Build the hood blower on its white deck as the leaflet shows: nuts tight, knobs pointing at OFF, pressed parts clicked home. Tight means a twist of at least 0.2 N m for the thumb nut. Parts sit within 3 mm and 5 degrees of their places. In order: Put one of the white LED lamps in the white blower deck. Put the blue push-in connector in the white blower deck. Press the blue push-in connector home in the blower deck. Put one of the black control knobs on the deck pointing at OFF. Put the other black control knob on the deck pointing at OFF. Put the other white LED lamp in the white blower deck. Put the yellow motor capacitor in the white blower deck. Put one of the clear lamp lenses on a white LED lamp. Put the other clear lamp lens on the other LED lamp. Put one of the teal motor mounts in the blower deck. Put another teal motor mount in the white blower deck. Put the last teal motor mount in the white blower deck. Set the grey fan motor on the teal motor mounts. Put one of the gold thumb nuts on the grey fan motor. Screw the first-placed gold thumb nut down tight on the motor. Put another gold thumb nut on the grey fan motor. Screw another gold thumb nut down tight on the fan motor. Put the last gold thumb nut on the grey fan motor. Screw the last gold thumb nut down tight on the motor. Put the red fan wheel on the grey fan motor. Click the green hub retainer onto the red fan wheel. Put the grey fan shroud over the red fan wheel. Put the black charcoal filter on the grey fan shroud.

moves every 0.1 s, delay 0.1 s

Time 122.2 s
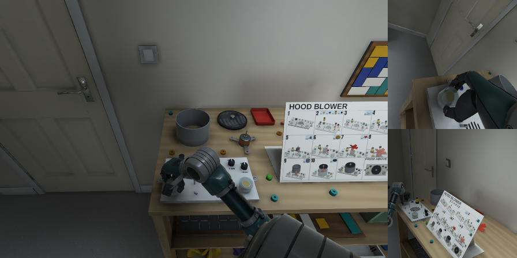C540 R482641343496600501428497569042t515518624i524576626m506575625r490543556l478542551e560632283 E454540

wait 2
R500502499t501524494i499486497m500489497
R500504499t502532491i498482496m500485495
R500506499t503533490m500484495
R500508499t503534490i498481496m500483495
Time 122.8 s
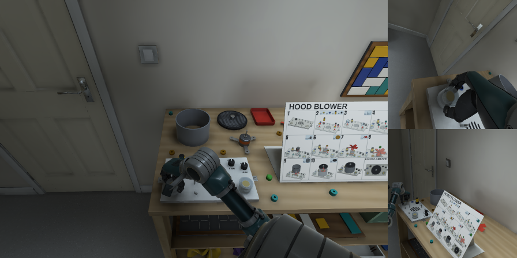C540 R482641344496600502428496569041t514519624i524576625m506574625r490543556l478542551e560632283 E454540

R500509499
R499511499
hold
Rt504535489m499484495
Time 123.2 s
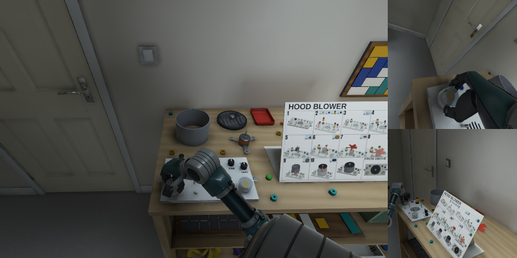C540 R482642344496600502428495569041t514519624i525576625m507574624r490543556l478542551e559632283 E454540

R500510499
hold
R500509499
R500505499
R500501498500500500500t503527493i498486497m500488497
R500501498t501509498i499495499m500496499
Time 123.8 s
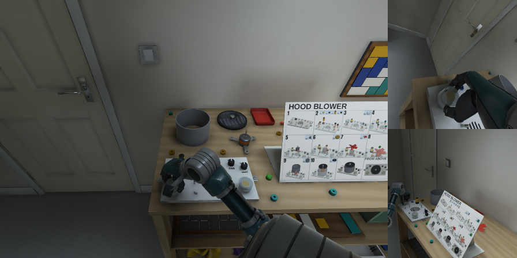C540 R482642344496600502428496569041t514519624i525576625m506574624r490543556l478542551e560632283 E454540

Rt500499500i500501500m500501500
Rt500499500i500501500
Rt500499500i500501500m500501500
Rt500498500i500502500m500502500
Rt500494500i500505500m500505500r500499501l500499501
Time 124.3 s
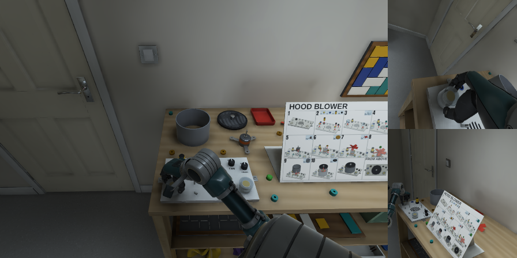C540 R482642343496600502428495569045t514516624i525578625m506576625r490543556l478542551e560632282 E454540

Rt501494500i499506500m500507500r500498504
R499499499t501497500i499503500m500504500l501498505
Ri499499500m500501500r500499507l501499503
Rl501499506
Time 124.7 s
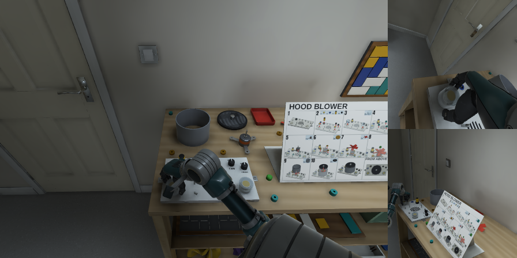C540 R482642343496600502428496569056t515511624i525583625m506582625r490541558l478541552e560632282 E454540

Rr500500504
Rr500500502l500499504
Rr500500502
hold
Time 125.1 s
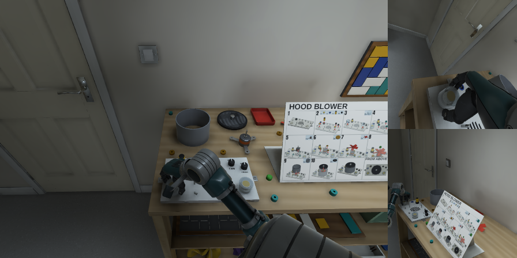C540 R482642343496600502428495569055t515511624i524582625m506582625r490540565l478539559e560632282 E454540

R500497499
R501484499500501500500
R504469500500502500500t500503500i500497500m500498500
R517465507500507500500t500509500i500492500m500492500
R532470514500512500500t500512500i500488500m500489500
